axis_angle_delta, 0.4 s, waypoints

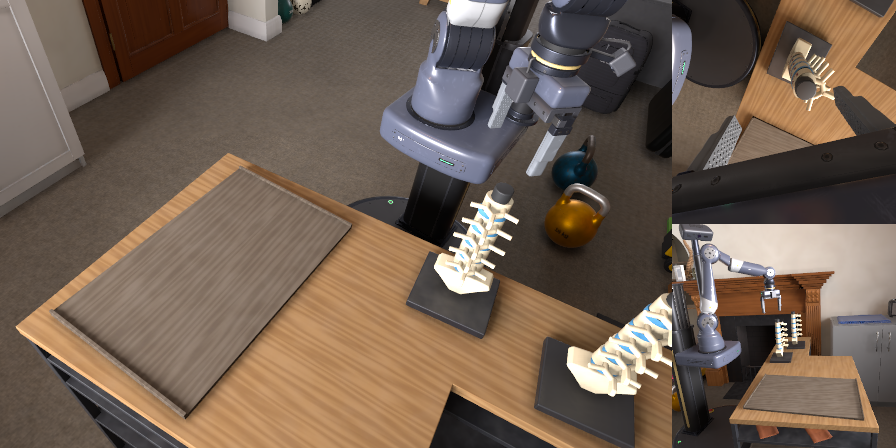R 371 230 338, 1 0 -100, 62 78 0, 105. Base. Camera 988 310 716, -59 -35 -73, -59 80 9

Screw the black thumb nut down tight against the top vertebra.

position: -6.1 -4.5 2.0; rotation: -0.57 0.82 -0.08 0.3; gripper: 11.0
base: 0.0 0.0 0.0
